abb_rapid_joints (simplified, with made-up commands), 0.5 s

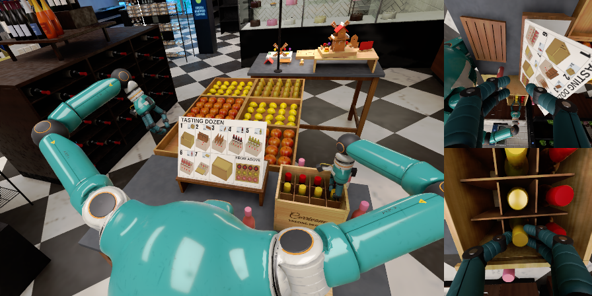R joints 83 83 -80 102 97 -77 36, 448 -361 189, 1 0 -100, 100 2 1, 16, tips 0 -16 145, 12 17 146, -12 18 146. L joints 114 91 -90 87 -42 89 23, 435 316 427, 1 -49 -87, 100 1 1, 26, tips 0 22 146, 12 -21 147, -12 -21 147. Torso joints 485. Base. Camera -211 -205 902, 73 31 -61, 31 -94 -11
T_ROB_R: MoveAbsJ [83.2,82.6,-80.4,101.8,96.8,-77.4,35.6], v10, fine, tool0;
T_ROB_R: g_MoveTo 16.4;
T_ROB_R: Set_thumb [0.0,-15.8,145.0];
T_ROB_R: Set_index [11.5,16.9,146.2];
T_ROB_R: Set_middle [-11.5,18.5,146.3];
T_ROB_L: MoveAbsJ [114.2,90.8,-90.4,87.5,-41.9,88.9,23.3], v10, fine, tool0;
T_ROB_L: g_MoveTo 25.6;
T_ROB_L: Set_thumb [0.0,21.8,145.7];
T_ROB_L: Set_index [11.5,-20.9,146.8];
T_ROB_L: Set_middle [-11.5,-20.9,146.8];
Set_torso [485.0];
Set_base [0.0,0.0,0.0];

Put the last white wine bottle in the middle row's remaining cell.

T_ROB_R: MoveAbsJ [83.0,82.5,-80.4,101.7,96.6,-77.2,35.6], v10, fine, tool0;
T_ROB_R: g_MoveTo 1.9;
T_ROB_R: Set_thumb [0.0,-2.8,140.0];
T_ROB_R: Set_index [11.5,5.9,142.2];
T_ROB_R: Set_middle [-11.5,6.5,142.3];
T_ROB_L: g_MoveTo 25.9;
T_ROB_L: Set_thumb [0.0,21.7,145.8];
T_ROB_L: Set_index [11.5,-21.3,146.9];
T_ROB_L: Set_middle [-11.5,-21.3,146.8];
